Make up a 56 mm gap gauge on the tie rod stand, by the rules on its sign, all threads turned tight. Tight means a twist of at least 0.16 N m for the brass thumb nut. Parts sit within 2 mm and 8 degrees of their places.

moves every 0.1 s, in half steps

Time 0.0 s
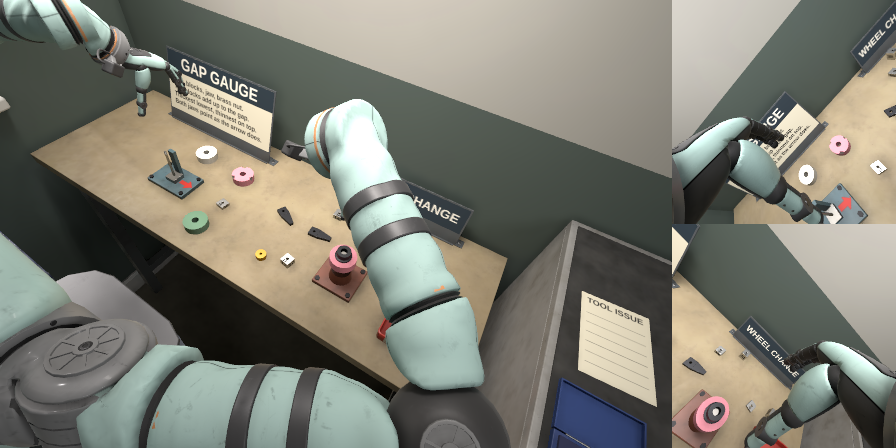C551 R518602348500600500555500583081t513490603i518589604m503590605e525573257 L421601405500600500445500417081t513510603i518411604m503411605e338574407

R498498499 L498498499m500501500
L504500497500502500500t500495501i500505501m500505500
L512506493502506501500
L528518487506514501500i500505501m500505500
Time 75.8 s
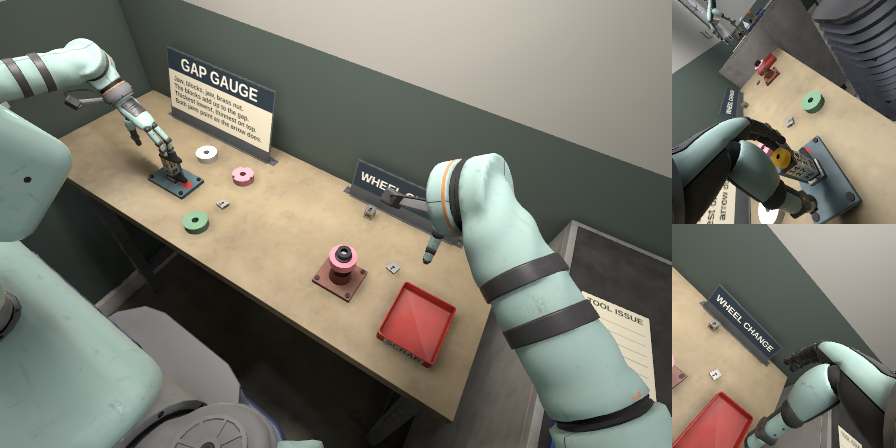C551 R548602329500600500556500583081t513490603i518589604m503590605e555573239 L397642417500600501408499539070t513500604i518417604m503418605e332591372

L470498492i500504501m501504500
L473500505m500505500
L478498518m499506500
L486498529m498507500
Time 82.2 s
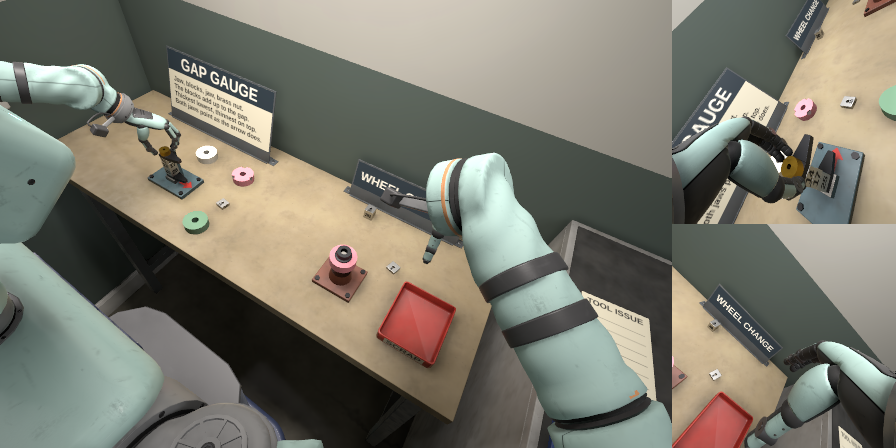C551 R548602329500600500556500583081t513490603i518589604m503590605e555573239 L405643417500600500412500452025t513478603i518442605m503438605e328577365

Lt500498500i500502500m500502500
Lt501492498i499507499m500503500
Lt502480494i499515496m500508498
Lt502481494i499514496
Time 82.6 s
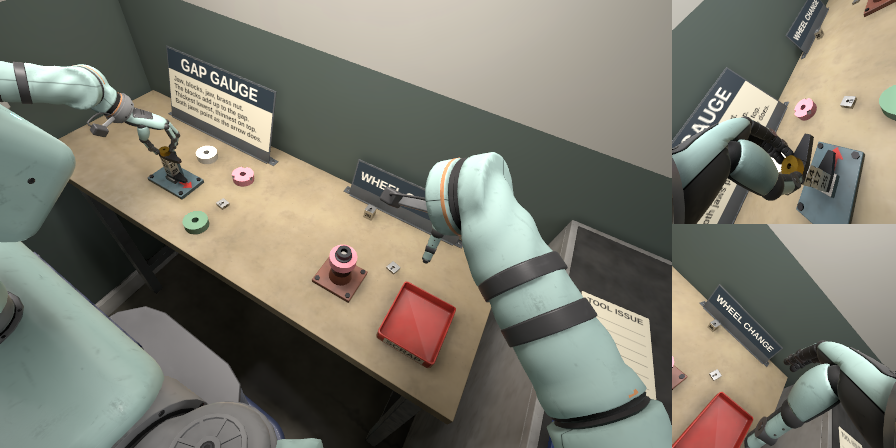C551 R548602329500600500556500583081t513490603i518589604m503590605e555573239 L405643417500600500412500452019t513474603i517444605m503442604e328577365

Lt502481493i500516495m500507498
Lt502481493
Lt501487496i500512497m500503500
hold
L498498499502522501500t502487496
L498498499502562501500t502486496
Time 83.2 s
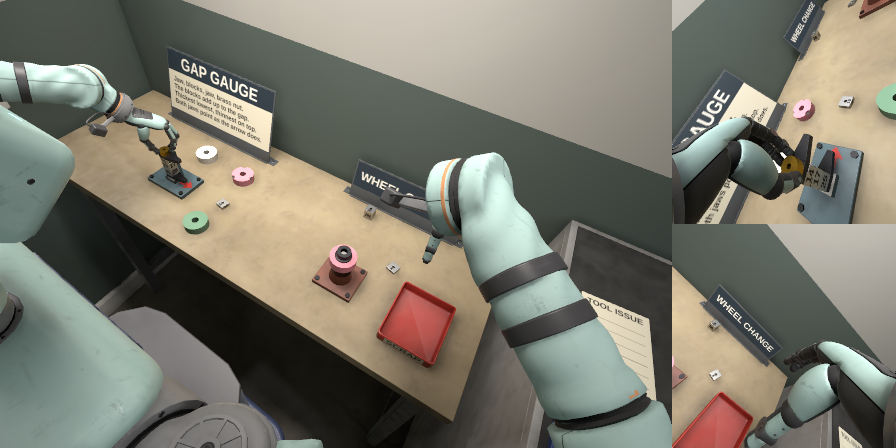C551 R548602329500600500556500583081t513490603i518589604m503590605e555573239 L405643417500600500409500458017t513474603i519445605m503444605e328578366

L497498501500588500500t502485495i498512496
L497498501498596499500t501483493i498513495m501505498
L497498501500600500500t499481493i499515495m501506498
L499498502500600500500t497482493
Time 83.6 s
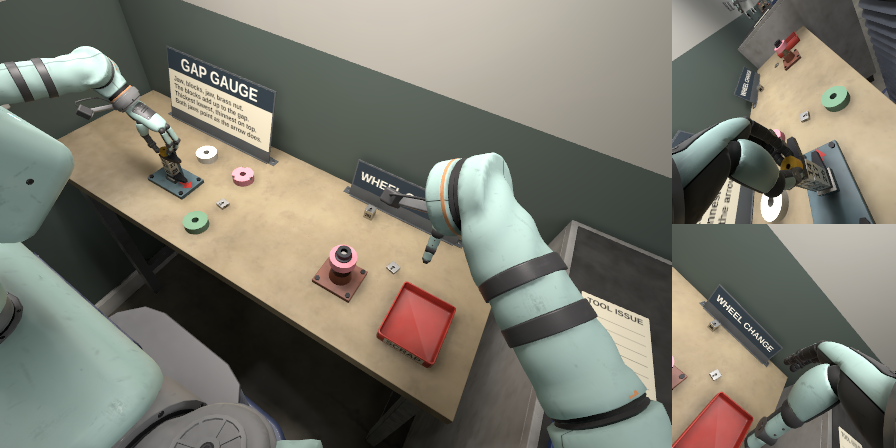C551 R548602329500600500556500583081t513490603i518589604m503590605e555573239 L404643417500600500404500528015t517472603i517445605m503444605e334593373

L499496502502576501500
L500496500502536501500t496483493
L501498498501510503500
hold
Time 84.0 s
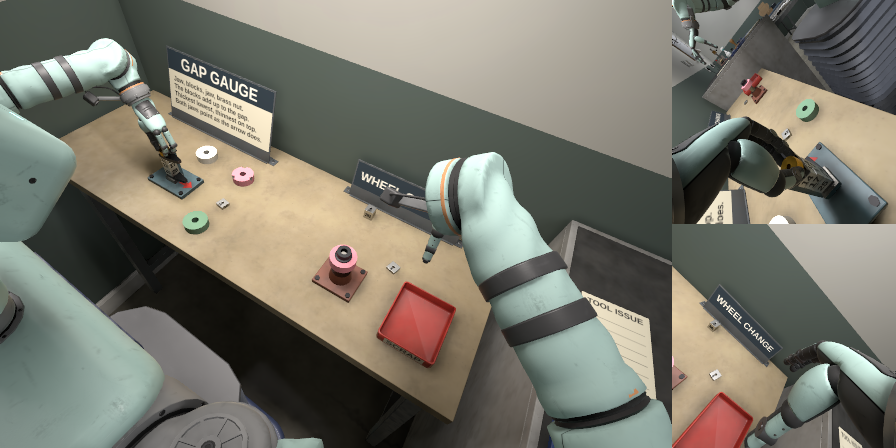C551 R548602329500600500556500583081t513490603i518589604m503590605e555573239 L404643418501600500419501559014t518472603i518446605m503445605e341598378

Lt494483493
L500496500t497491497i499508498m500502499
Lt501500500i500500501m500501500
Lt500501500i500499500m500499500
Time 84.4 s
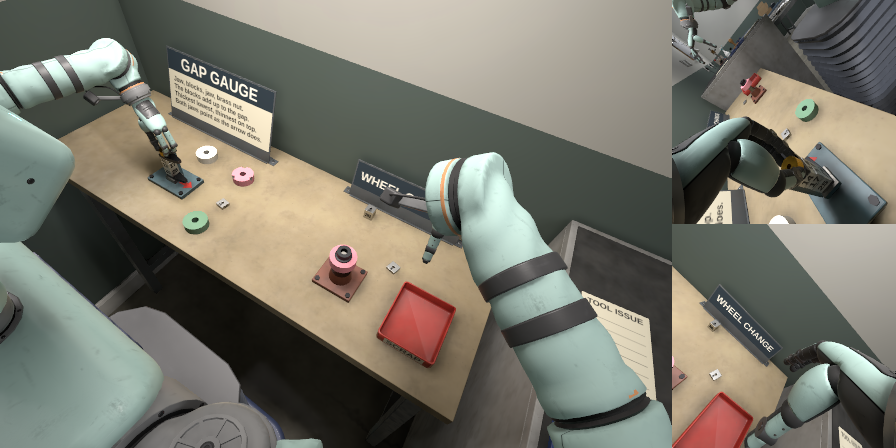C551 R548602329500600500556500583081t513490603i518589604m503590605e555573239 L404643418500600500419500559016t519473604i518444606m503445605e341598378

Lt499502500i500499500m500498500
Lt499502500i500498499m500497500
Lt499502500i500498500m500497500
Lt499503500i500497500
L499498497t499502500i500498500
Lt497504501
Lt496504501m500499500
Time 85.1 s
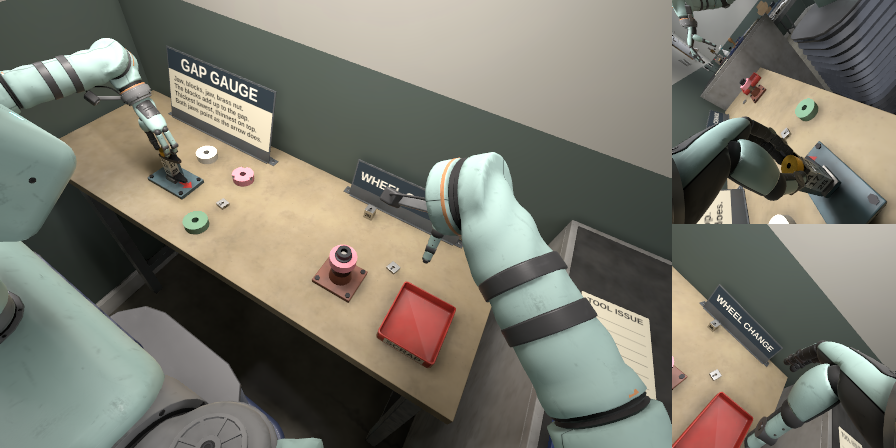C551 R548602329500600500556500583081t513490603i518589604m503590605e555573239 L404643418500600500419500559025t517478604i518440605m503441605e341598378

L499496497500480500500
L499498497500444500500t497502500
L498496495500420500500e449458462
L498496495501412498500t499501500
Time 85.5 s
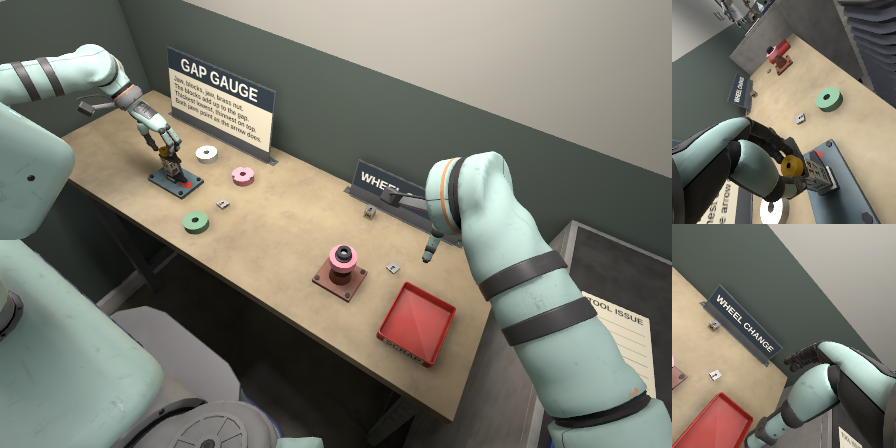C551 R548602329500600500556500583081t513490603i518589604m503590605e555573239 L404643418499600500402499518028t513481604i518440605m503440605e334592373

L500496496501410498500
L501498498500410500500
L501498498502412501500
L502498496501412498500
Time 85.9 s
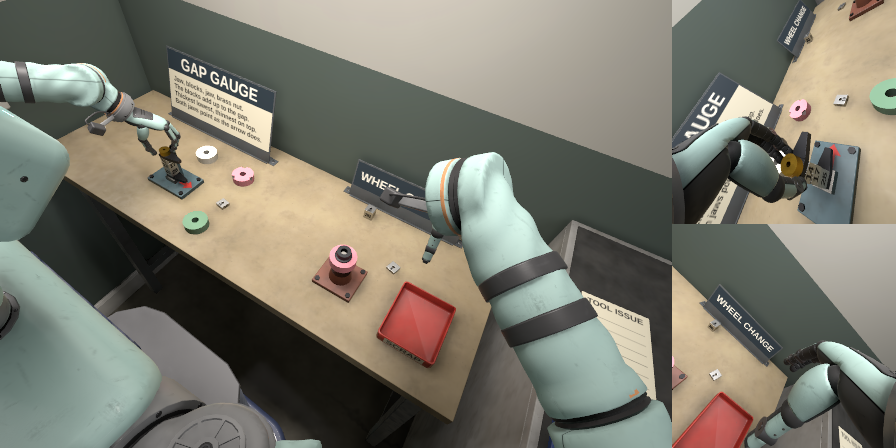C551 R548602329500600500556500583081t513490603i518589604m503590605e555573239 L404643417498600500412498452029t513481604i518440605m503440605e328579366

L503496495501414498500
L502496496501414498500
L500494500503430499500
L499494502503466499500
